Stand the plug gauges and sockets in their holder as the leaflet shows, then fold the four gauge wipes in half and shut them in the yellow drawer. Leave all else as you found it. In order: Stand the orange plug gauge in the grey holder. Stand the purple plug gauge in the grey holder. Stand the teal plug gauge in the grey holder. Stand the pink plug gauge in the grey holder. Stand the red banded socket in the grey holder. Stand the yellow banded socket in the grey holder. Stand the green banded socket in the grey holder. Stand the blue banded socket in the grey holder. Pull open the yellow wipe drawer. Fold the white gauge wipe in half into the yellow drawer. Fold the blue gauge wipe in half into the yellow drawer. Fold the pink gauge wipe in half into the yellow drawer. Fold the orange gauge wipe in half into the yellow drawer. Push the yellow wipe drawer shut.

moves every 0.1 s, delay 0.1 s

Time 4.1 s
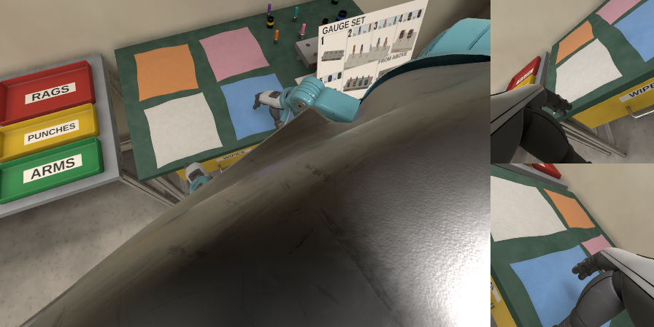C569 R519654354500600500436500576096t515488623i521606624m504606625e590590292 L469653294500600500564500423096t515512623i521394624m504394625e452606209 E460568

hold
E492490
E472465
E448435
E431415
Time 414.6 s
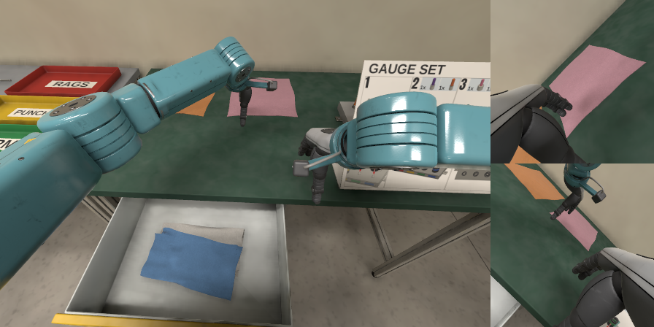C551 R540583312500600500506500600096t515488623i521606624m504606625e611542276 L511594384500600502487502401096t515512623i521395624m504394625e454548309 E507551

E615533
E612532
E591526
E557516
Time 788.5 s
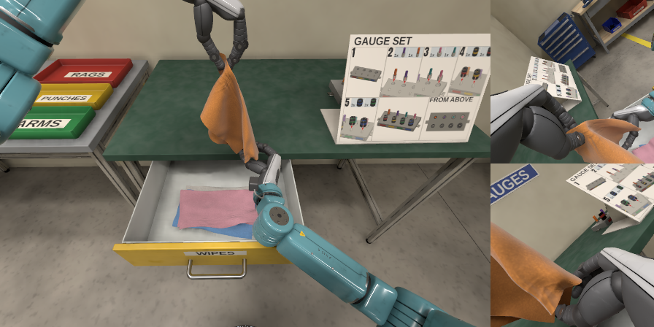C549 R502600349435510576576500565022t515528625i521565626m504565625e570608255 L490541347500600500402500481000t516459623i516444625m505445623e425529301 E500549

hold
hold
hold
hold
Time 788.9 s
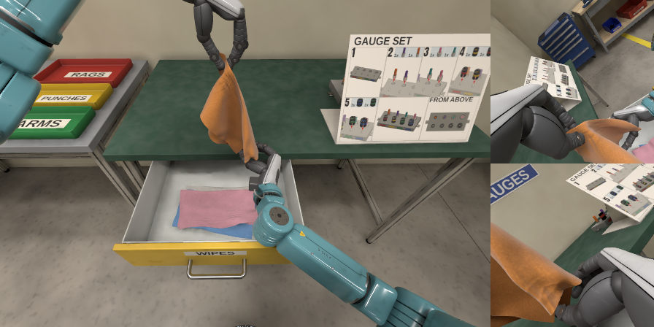C549 R502600349435510576576500565022t515528625i521565626m504565625e570608255 L490541347500600500402500481000t516459623i516444625m505445623e425529301 E500549

hold
hold
hold
hold
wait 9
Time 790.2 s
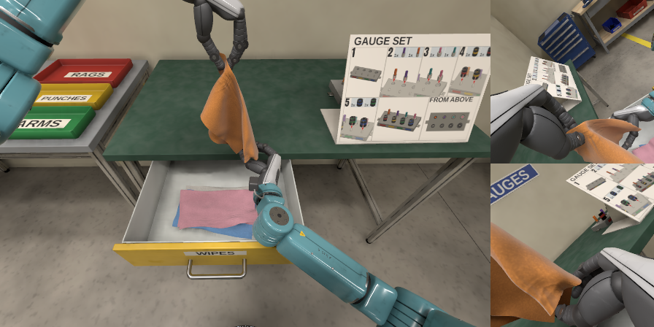C549 R502600349435510576576500565022t515528625i521565626m504565625e570608255 L490541347500600500402500481000t516459623i516444625m505445623e425529301 E500549

hold
hold
hold
hold
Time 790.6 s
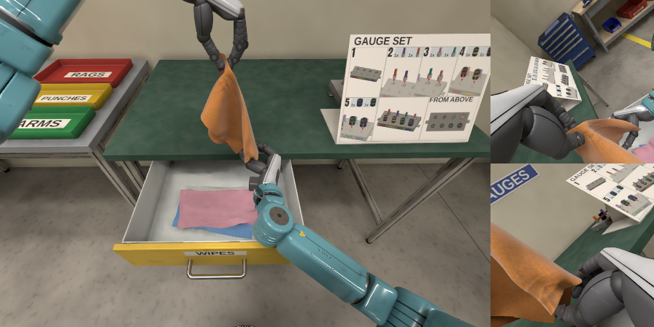C549 R502600349435510576576500565022t515528625i521565626m504565625e570608255 L490541347500600500402500481000t516459623i516444625m505445623e425529301 E500549

hold
R500499500t500501500i500498500
R500498500t500505500i500494500m500496500
Ri500494500
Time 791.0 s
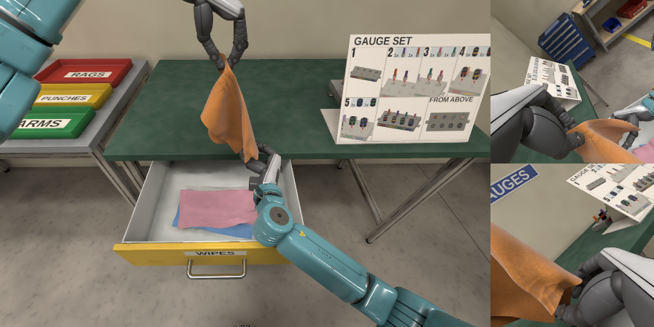C549 R502600349435510576576500565019t516530625i521563626m504565625e570608255 L490541347500600500402500481000t516459623i516444625m505445623e425529301 E500549

Rt500505500i500494500m500495500
Rt500505500i500494500m500495500
Rt499505500i500493500m500495500
Rt499505500i500493499m500495500
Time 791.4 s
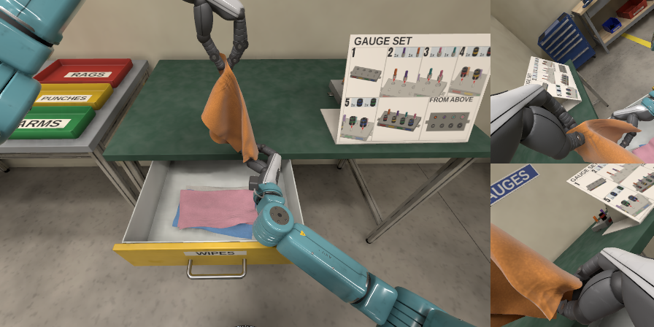C549 R502600349435510576576500565006t515536625i521556626m504558625e570608255 L490541347500600500402500481000t516459623i516444625m505445623e425529301 E500549

Rt500505500i500493499m500495500
Rt500505500i500494499m500495500
Rt500507500m500495500
Rt500508499m500494500
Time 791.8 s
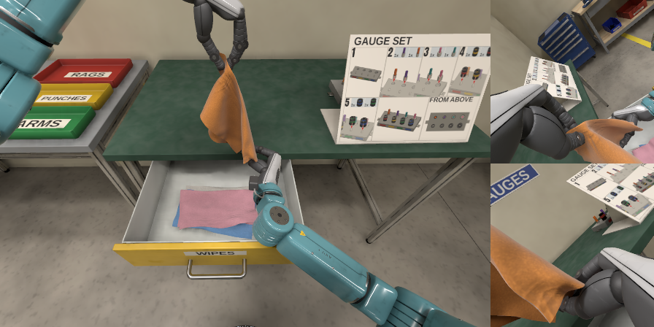C549 R502600349435510576576500565000t515538626i522551626m504554626e570608255 L490541347500600500402500481000t516459623i516444625m505445623e425529301 E500549

Rt500503498m500493499
Rt501510497i499493498m501496498
Rt502522492i498486494m501493495
Rt503533487i497481491m501491494
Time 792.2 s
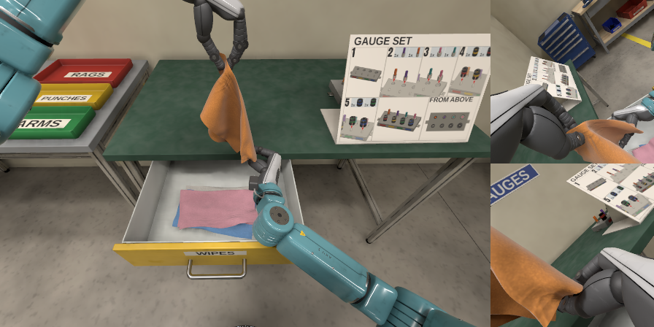C549 R502600349435510576576500565000t516538626i522549625m504552626e570608255 L490541347500600500402500481000t516459623i516444625m505445623e425529301 E500549

Rt503535484i497480490m501489493
Rm501491495
Rt504531485
hold
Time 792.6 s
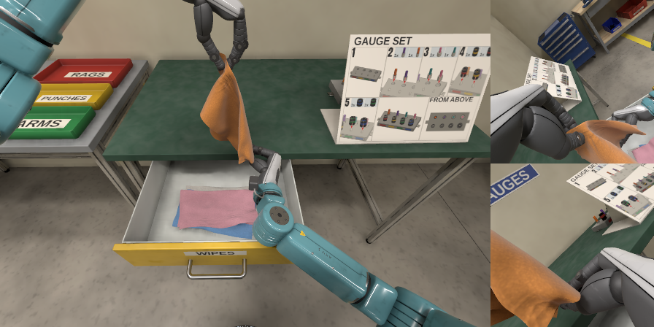C549 R502600349435510576576500565000t514542625i521550626m505545622e570608255 L490541347500600500402500481000t516459623i516444625m505445623e425529301 E500549

hold
hold
hold
hold
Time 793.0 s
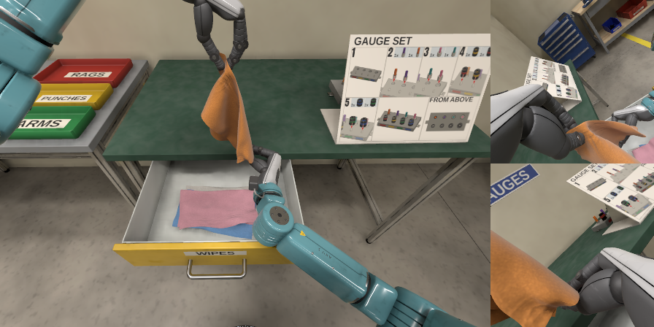C549 R502600349435510576576500565000t514542625i521550626m505545622e570608255 L490541347500600500402500481000t516459623i516444625m505445623e425529301 E500549

hold
hold
hold
hold
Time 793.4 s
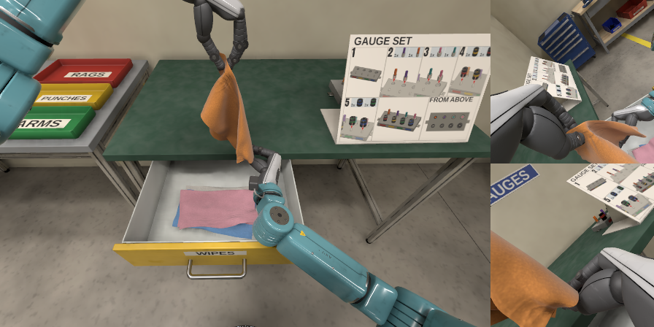C549 R502600349435510576576500565000t514542625i521550626m505545622e570608255 L490541347500600500402500481000t516459623i516444625m505445623e425529301 E500549

hold
hold
hold
hold
hold
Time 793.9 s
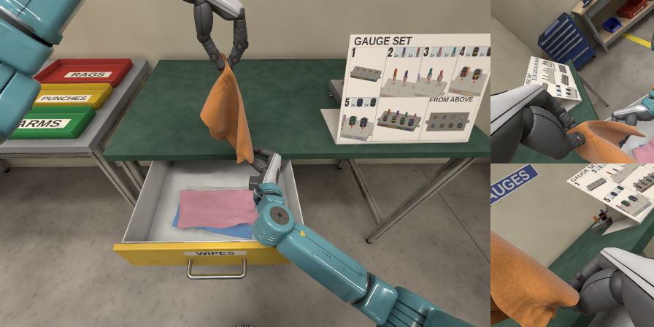C549 R502600349435510576576500565000t514542625i521550626m505545622e570608255 L490541347500600500402500481000t516459623i516444625m505445623e425529301 E500549

hold
hold
hold
hold
